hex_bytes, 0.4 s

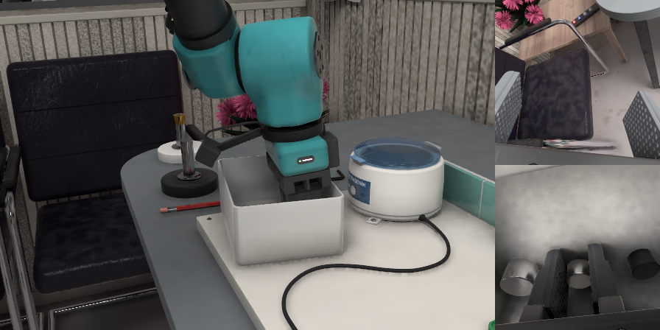R 55 272 585, 10 99 2, -17 -1 99, 21. L -464 156 878, 74 45 51, 15 63 -77, 94. Camera 309, -1 33 94, 100 4 0

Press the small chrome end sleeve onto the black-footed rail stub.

7FC802742800800800FFF800800800800800800000
